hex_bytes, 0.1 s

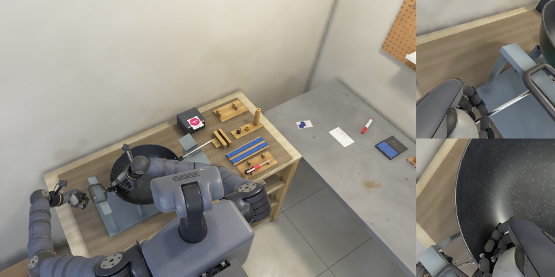R -384 1301 759, -82 47 -33, 26 82 52, 4, tips 17 33 107, 18 61 108, 6 44 74, -10 40 66, -21 39 59. L -499 1374 710, 69 69 -19, 15 -40 -91, 0, tips 18 -39 105, 19 -53 107, 7 -45 63, -10 -43 56, -22 -41 51. Base. Camera 1478, 1 78 62, 100 -2 0

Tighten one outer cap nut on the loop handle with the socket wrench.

8037FA80F800800800F4980080080080080080080080080080080080080080080080A80F8097268037DDFE9800800800800800800800800800800800800800800800800800800
